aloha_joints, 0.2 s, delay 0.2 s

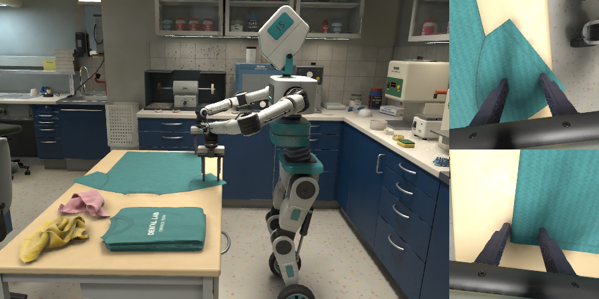R joints 67 44 -81 78 -105 79 -55, 526 -290 814, 1 0 -100, 100 0 1, 55. L joints 72 41 -93 99 74 -77 -30, 448 188 815, 0 -1 -100, -100 0 0, 60. Torso joints 396. Base. Camera 391 1935 1442, 0 -97 -26, -100 0 2
[1.258, 0.721, -1.624, 1.723, 1.297, -1.348, -0.530, 0.47, 1.174, 0.761, -1.420, 1.362, -1.832, 1.382, -0.966, 0.43, 0.396, 0.000, 0.000, 0.000]

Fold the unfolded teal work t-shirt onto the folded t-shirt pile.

[1.255, 0.721, -1.626, 1.721, 1.293, -1.344, -0.530, 0.36, 1.171, 0.753, -1.422, 1.347, -1.827, 1.383, -0.974, 0.39, 0.395, 0.000, 0.000, 0.000]
